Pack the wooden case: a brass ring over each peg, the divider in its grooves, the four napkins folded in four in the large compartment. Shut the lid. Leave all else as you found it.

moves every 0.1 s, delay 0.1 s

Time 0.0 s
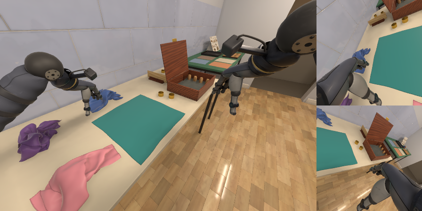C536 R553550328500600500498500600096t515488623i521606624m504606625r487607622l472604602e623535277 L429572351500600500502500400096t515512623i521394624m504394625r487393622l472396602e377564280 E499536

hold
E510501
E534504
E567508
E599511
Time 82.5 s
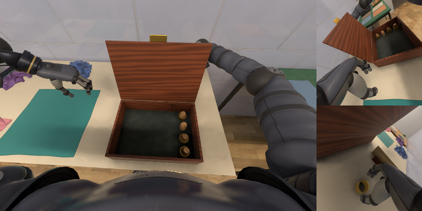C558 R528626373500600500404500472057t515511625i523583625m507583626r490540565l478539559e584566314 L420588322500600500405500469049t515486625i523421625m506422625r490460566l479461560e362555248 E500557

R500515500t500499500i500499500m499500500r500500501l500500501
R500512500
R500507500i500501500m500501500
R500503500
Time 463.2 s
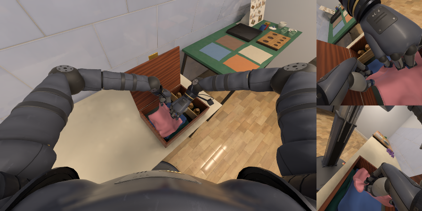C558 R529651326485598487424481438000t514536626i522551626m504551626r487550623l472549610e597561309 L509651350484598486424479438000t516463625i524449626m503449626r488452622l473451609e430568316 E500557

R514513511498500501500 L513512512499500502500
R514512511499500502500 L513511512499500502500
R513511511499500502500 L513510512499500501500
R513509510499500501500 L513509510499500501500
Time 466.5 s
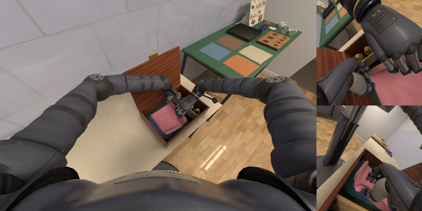C558 R539659334481597484425475438023t515528624i521566625m504566625r487567622l473569610e594570309 L519659358480596483425474439023t514472624i521434625m504434625r488433621l472431609e446575316 E500557

Rt500497500i500503500m500503500r500503500l500503500 Lt501503500i500497500m500497500r500497500l500497500
hold
R500499501t500496500i500504500m500504500r500504500l500504500 L500498501t500504500i500497500m500497500r500497500l500497500
R501496502 L502496502t500503500i500498500m500497500r500498500l500497500
R503493503t500497500i500503500m500502500r500502500l500502500 L504493503t500503500i500497500m500497500r500498500
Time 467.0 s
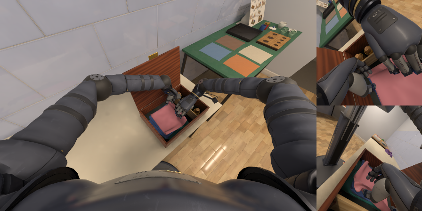C558 R539659335481597484425475438031t515524624i521570625m504570625r487571622l473573610e594569309 L519659359480596483425474439031t515476624i521430625m504430625r488430621l472428609e447574316 E500557

R506489504 L505489504i500498500
R507486505t500498500m500501500r500502500l500502500 L506485506t500502500i500498500m500498500r500498500l500498500
R506483505m500501500 L507482505501500499500
R506481504501500499500 L506480503
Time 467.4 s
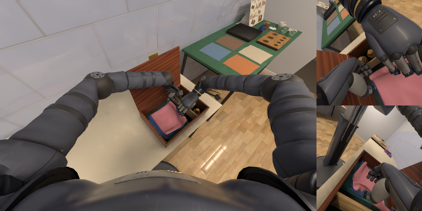C558 R541654337481597484425475438035t514522624i521572625m504572625r487572622l473574610e596567309 L521654361480597483425474439035t515478624i521428625m504428625r488428621l472426609e448573316 E500557

R504478501502500497500 L503477500502500497500e492484505
R502476498503501496500 L500474496503500496500
R501474497503502496500 L494473493503499496500
R501474496502502497500t501499500i500501500m500501500 L489472489503499496500t500501500r500499500
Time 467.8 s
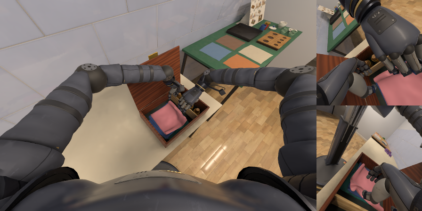C558 R543642337485598488423481439035t514522624i521572625m504572625r487573622l473575610e602556307 L522641360485598487425480437036t515478624i521428625m504427625r487427621l472425609e442564318 E500557

R502476495501504497500e511477494 L482472485503500496500
R503478495500506498500t500498500i500502500m500501500r500501500l500501500 L477472482502499497500t500502500i500499500m500499500l501499500
R503478496500506498500i500501500m500501500 L475473480502499497500t500501500
R503479496500506498500i500501500m500501500r500502500l500502500 L474473479502499497500t500501500i500499500m500499500r500499500l500499500
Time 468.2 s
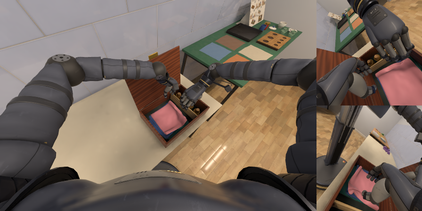C558 R544632335488599490418485444038t515520624i521574625m504573625r487574622l473576610e607548303 L513629353491599492424488436038t515480624i521427625m504427626r487426621l473424609e425556317 E500557

R503480496500507499500m500501500 L473474479502499498500i500499500l500499500e462483490
R502482495499507499500i500501500m500501500e513491488 L472475479502499498500t500501500i500499500m500499500r500499500e463482489
R500484496499506499500e510493490 L470478479501498498500l500499500e462485486
R499486496499506499500t500499500i500501500m500501500e508494492 L468481480501498498500t500501500i500499500m500499500r500499500l500499500e463489482
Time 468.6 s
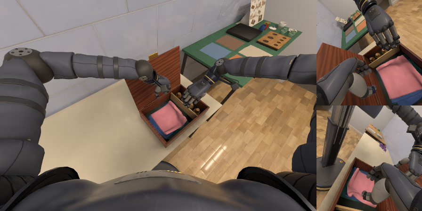C558 R545625333489599491413486452040t515520624i521574625m504574625r487575622l473577610e611544300 L503619345494600496425493434039t515480624i521426625m504426626r487425621l473424609e413551314 E500557

R498487497499506499500 L466483481501497498500
R497489496500506500500i500501500r500501500l500501500 L464485481501497499500t500501500i500499500m500499500r500499500l500499500
R496489496500506500500 L463487480501496499500
R497489496499506500500t500499500m500501500 L464487480501496499500t501502500i500499500m500499500r500499500l500499500
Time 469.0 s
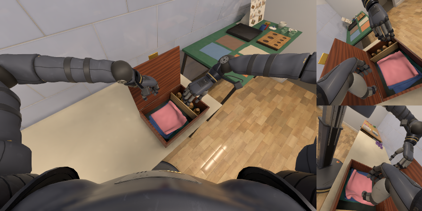C558 R544620332489599491409487460041t515519624i521575625m504575625r487576622l473578610e615541296 L488612336497600498428497431041t514481624i521425625m504425626r487424621l472423609e396547304 E500557

R497489497499506500500 L464487481500497499500
R497490496499505499500t500499500i500501500r500501500l500501500 L463487482500497499500i500499500m500499500r500499500l500499500e467493464
R497489496499505499500e506497493 L462488485501497499500e468494460
R497489496499506500500t500499500m500501500e506496492 L462488488501497499500t500501500i500499500l500499500
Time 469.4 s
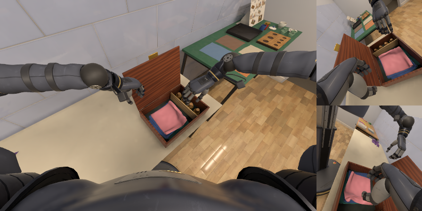C558 R543615330490599491406487469043t515518624i521576625m504576625r487576622l472578610e617538293 L471606328500600500432499427044t515483624i521424625m504424626r487423621l472422609e380545289 E500557

R497489496500506500500e505495493 L461490491500497500500
R497489497500506499500t500499500i500501500r501501500l500501500 L459491493499498500500m500499500r500499500l500499500
R497490497499506499500 L459491496499498500500
R497490497499505500500r500501500 L462492497
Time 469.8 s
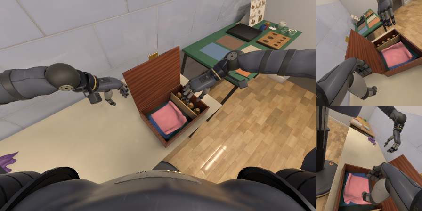C558 R541610329490599491403488479045t515517624i521577625m504577625r488577622l472579610e619535290 L451601324501600500435500424045t515483624i521423625m504423626r487423621l472421609e366546265 E500557

R498492497500504500500 L471494498500499501500
R499495498500503500500e503501496 L481496499
Re502503498 L491498500
hold
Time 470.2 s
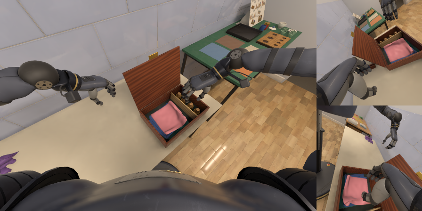C558 R541607328489599491402488483045t515517624i521577625m504577625r487578622l472579610e621535288 L442599323500600500436500423045t515483624i521423625m504423626r487422621l472420609e364547256 E500557

hold
hold
B499500500
B491500500
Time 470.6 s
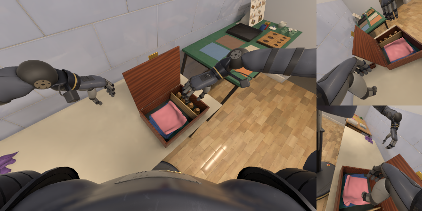C558 R541607328489599491402488483045t515517624i521577625m504577625r487578622l472579610e621535288 L442599323500600500436500423045t515483624i521423625m504423626r487422621l472420609e363547255 E500557

B476500500
B461500499
B452500499
B451500499
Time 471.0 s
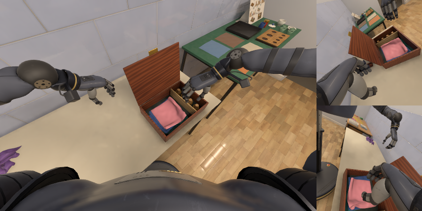C558 R541607328489599490402488483045t515517624i521577625m504577625r487578622l472579610e621535287 L442599323500600499436499423045t515483624i521423625m504423626r487422621l472420609e363547254 E500557

B457500499
B470500499
B486500500
B497500506
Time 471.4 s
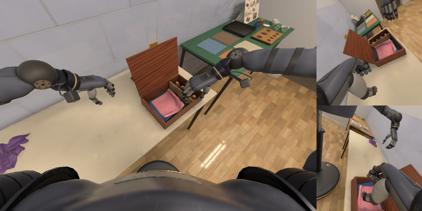C557 R541607329489599492402488483045t515517624i521577625m504577625r487578622l472579610e621535291 L442599324500600501436500423045t515483624i521423625m504423626r487422621l472420609e363547258 E500557

B501500516
B501500529
L498499497 B500500541
R498498497 L497499496500499499500 B500500551
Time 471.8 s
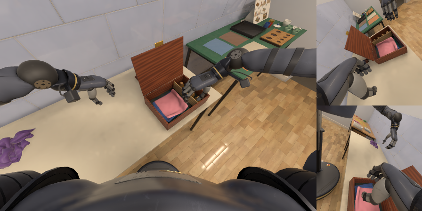C558 R540607328489599491402487483045t515517624i521577625m504577625r487578622l472579610e621535285 L442599323500600500436499423045t515483624i521423625m504423626r487422621l472420609e364547257 E500557

R498499500 B500500559
L500500501500500500500 B500500566
L500500501 B500500572
B500500575
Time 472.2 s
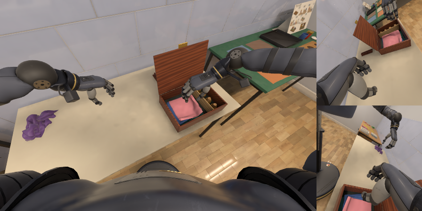C558 R540607328489599491402487483045t515517624i521577625m504577625r487578622l472579610e620535288 L442599323500600500437500423045t515483624i521423625m504423626r487422621l472420609e363547254 E500557

R499499498 B500500576
B500500575
B500500573
B500500568
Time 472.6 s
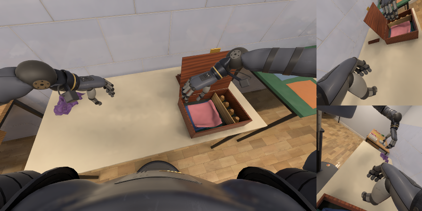C558 R540607328489599491402488483045t515517624i521577625m504577625r487578622l472579610e621535288 L442599323500600500437500423045t515483624i521423625m504423626r487422621l472420609e364547255 E500557

B500500561
L501500500 B500500552
B500500542
B500500532
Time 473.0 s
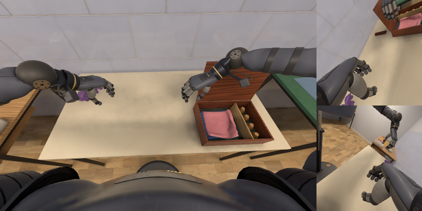C558 R540607328489599491402488483045t515517624i521577625m504577625r487578622l472579610e621535288 L442599323500600500437500423045t515483624i521423625m504423626r487422621l472420609e364547255 E500557

B500500520
R502501500 L502500500 B500500508
hold
R502500499 L502499500
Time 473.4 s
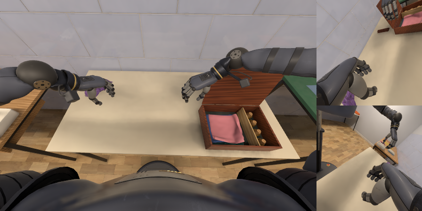C558 R541607328489599491402488483045t515517624i521577625m504577625r487578622l472579610e621535288 L442599323500600500437500423045t515483624i521423625m504423626r487422621l472420609e364547255 E500557

hold
hold
hold
hold
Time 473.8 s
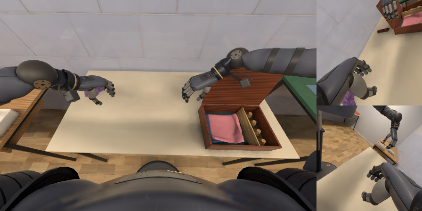C558 R541607328489599491402488483045t515517624i521577625m504577625r487578622l472579610e621535288 L442599323500600500437500423045t515483624i521423625m504423626r487422621l472420609e364547255 E500557

R498501500500501501500
R493503499499502502500
R488504498498504504500
R483505498498506505500e501513502
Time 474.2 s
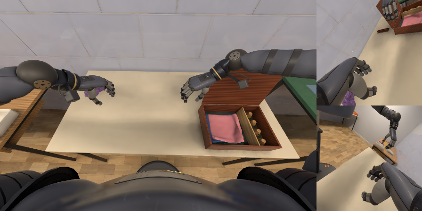C558 R538608328487599490402485486045t515517624i521577625m504577625r487578622l472579610e621536288 L442599323500600500437500423045t515483624i521423625m504423626r487422621l472420609e363547255 E500557

R480507498497508507500e501517502
R477508497496509508500e500519503
R474507496495511510500e502522501
R472506496494514511500e502525500
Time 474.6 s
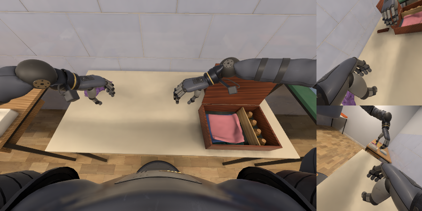C558 R528610326475596487403474499045t515517624i521577625m504577625r487578622l472579610e621542289 L442599323500600500437500423045t515483624i521423625m504423626r487422621l472420609e363547255 E500557

R471506497493516512500e501527499 Le500500500
R471505497491517513500e501528498
R473503499490518514500e502531495
R475502500489520514500e501534493
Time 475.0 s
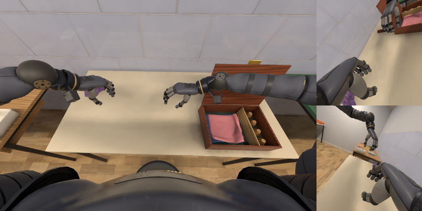C558 R515613325455588484412459526045t515517624i521577625m504577625r487578622l472579610e621553289 L442599323500600500437500423045t515483624i521423625m504423626r487422621l472420609e363547255 E500557

R479501501487522514500e502533490
R483500502486523514500e502532488
R488501504486524514500
R493501505485524514500
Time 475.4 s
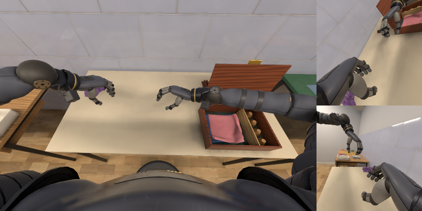C558 R505612326430571488440452565045t515517624i521577625m504577625r487578622l472579610e622570284 L442599323500600500437500423045t515483624i521423625m504423626r487422621l472420609e363547255 E500557

R499502506484524514500
R504504507485524513500
R508506507485524511500e501524479
R512507506485523510500
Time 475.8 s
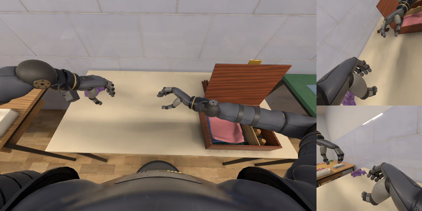C558 R505613329417556499473461588045t515517624i521577625m504577625r487578622l472579610e623580277 L442599323500600500437500423045t515483624i521423625m504423626r487422621l472420609e363547255 E500557

R515508505486522510500
R517510504486521509500
R518510502488520507500
R518510501489518506500e501513481
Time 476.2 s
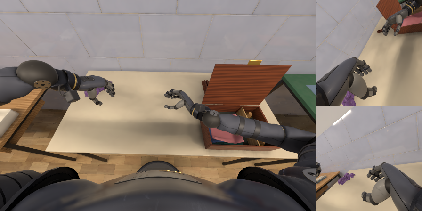C558 R513617332413545519512483598045t515517624i521577625m504577625r487578622l472579610e624589267 L442599323500600500437500423045t515483624i521423625m504423626r487422621l472420609e363547255 E500557

R518510500491515505500e500511482
R516509499492513504500e501508485
R513507499493511503500
R510506499495508502500
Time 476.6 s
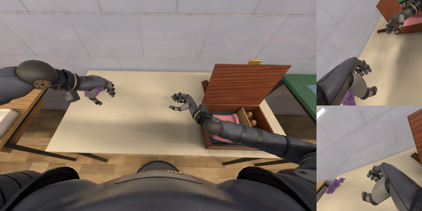C558 R520620333415543530531496595045t515517624i521577625m504577625r487578622l472579610e624592261 L442599323500600500437500423045t515483624i521423625m504423626r487422621l472420609e363547255 E500557

R507504499497506502500
R504502499
hold
hold
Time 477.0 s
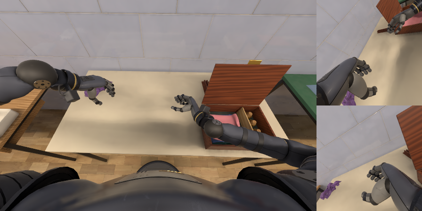C558 R522622332416542535538500592045t515517624i521577625m504577625r487578622l472579610e624593258 L442599323500600500437500423045t515483624i521423625m504423626r487422621l472420609e363547255 E500557

hold
B506500500
B518500500
B533500500
R500503506 B546500500
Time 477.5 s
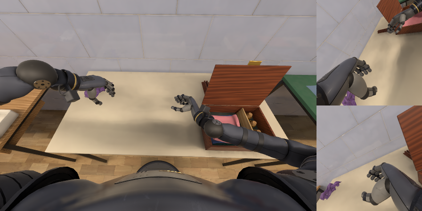C557 R522621333416542535538499592045t515517624i521577625m504577625r487578622l472579610e624593260 L442599323500600500437500423045t515483624i521423625m504423626r487422621l472420609e363547257 E500557

B553500500
B553500500
B548500499
B537500499
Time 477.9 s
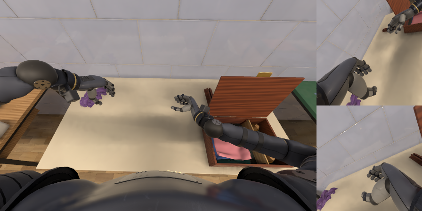C558 R522622332416542534538500592045t515517624i521577625m504577625r487578622l472579610e624593257 L442599323500600499437500423045t515483624i521423625m504423626r487422621l472420609e363547254 E500557

B522500500
hold
hold
hold
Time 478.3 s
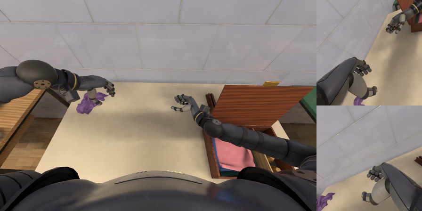C558 R522622332416542534538500593045t515517624i521577625m504577625r487578622l472579610e624593257 L442599323500600499437500423045t515483624i521423625m504423626r487422621l472420609e363547254 E500557

hold
hold
L497505507500498500500
L492510511500496500500
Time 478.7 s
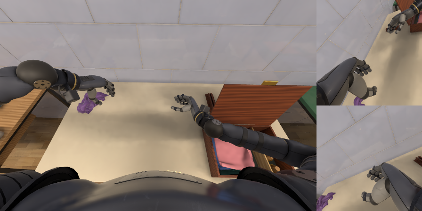C558 R522622332416542535538500592045t515517624i521577625m504577625r487578622l472579610e624593258 L442599323500600500437500422045t515483624i521423625m504423626r487422621l472420609e363547255 E500557

L487516516500493500500
L483522523500490500500
L481526528500489500500
L480527529500488500500
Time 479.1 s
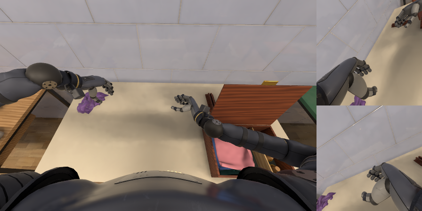C558 R522622333416542535538500592045t515517624i521577625m504577625r487578622l472579610e624593259 L437606331500600500445500417045t515483624i521423625m504423626r487422621l472420609e364548258 E500557

L479526529500488500500
L480526528501488500500
L480526528501488501500
L480526528500488501500
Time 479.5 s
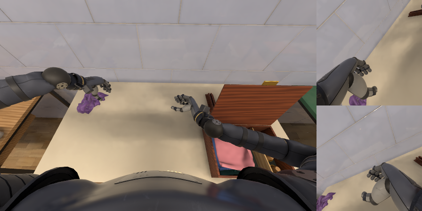C558 R522622332416542535538500592045t515517624i521577625m504577625r487578622l472579610e624593258 L428618343501600499461500408045t515483624i521423625m504423626r487422621l472420609e366550263 E500557

L480526529500489500500e507504518
L480526529501489500500e508506518
L480525527501489500500e508507517
L480525526501490500500
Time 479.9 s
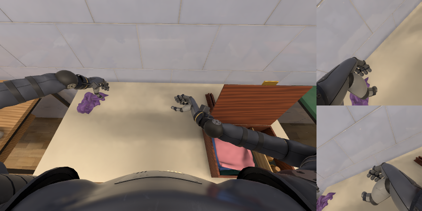C558 R522622332416542535538500592045t515517624i521577625m504577625r487578622l472579610e624593258 L419629356500600499477499403045t515483624i521423625m504423626r487422621l472420609e369553271 E500557

L481524525500491501500
L482523523500492501500
L482523522501493500500
L482523522501494500500
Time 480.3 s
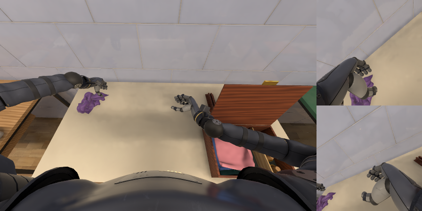C558 R522622332416542535538500592045t515517624i521577625m504577625r487578622l472579610e624593258 L409641368500600499492499400045t515483624i521423625m504423626r487422621l472420609e374558281 E500557

L482522522500494500500
L482522522500494500500
L482522522500493501500
L484521520501494501500
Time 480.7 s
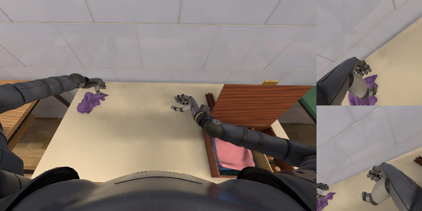C558 R522622332416542535538500592045t515517624i521577625m504577625r487578622l472579610e624593259 L401652377501600499502499400045t515483624i521423625m504423626r487422621l472420609e381564289 E500557

L488516516501496500500e515509514
L491510510500497500500
L495504505
hold
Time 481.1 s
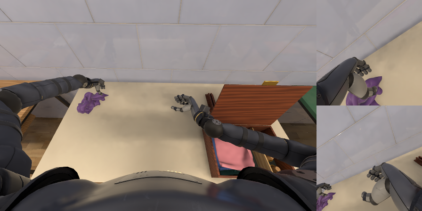C558 R522622332416542535538500592045t515517624i521577625m504577625r487578622l472579610e624593258 L396658383501600499508499400045t515483624i521423625m504423626r487422621l472420609e385567293 E500557

hold
hold
L500501500500498500500
L500502500500495500500
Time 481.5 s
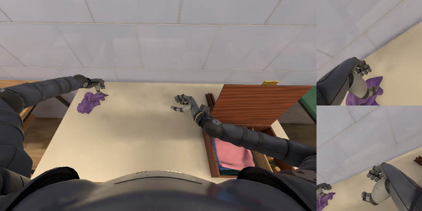C558 R522622332416542535538500592045t515517624i521577625m504577625r487578622l472579610e624593258 L396658384500600499508499400045t515483624i521423625m504423626r487422621l472420609e386567293 E500557

L500504500500492500500
L500505500500490500500
L500506500500488500500
L500506500500488501500
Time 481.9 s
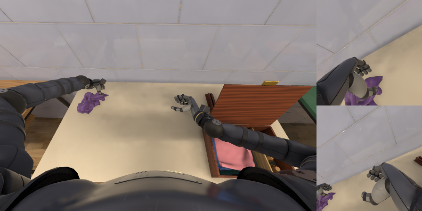C558 R522622332416542535538500592045t515517624i521577625m504577625r487578622l472579610e624593258 L396660384501600499519499402045t515483624i521423625m504423626r487422621l472420609e387568293 E500557

L500506500500488501500
L500506499500488500500
L500506499500488500500
L500505500500489500500
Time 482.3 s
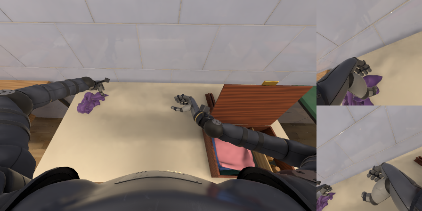C558 R522622332416542535538500592045t515517624i521577625m504577625r487578622l472579610e624593258 L396663383501600499537499407045t515483624i521423625m504423626r487422621l472420609e389571294 E500557

L500504500500492500500
L500503500500494500500
hold
hold
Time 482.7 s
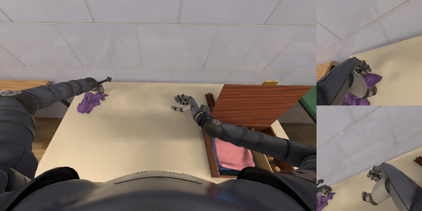C558 R522622332416542535538500592045t515517624i521577625m504577625r487578622l472579610e624593258 L396665383501600499549499413045t515483624i521423625m504423626r487422621l472420609e391573296 E500557

hold
L499503499
L499506499
L500510498
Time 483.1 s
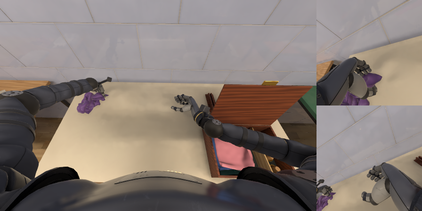C558 R522622332416542535538500592045t515517624i521577625m504577625r487578622l472579610e624593258 L396666383501600499549499413045t515483624i521423625m504423626r487422621l472420609e391574296 E500557

L500513497
L499513498
L499511499
L501510499
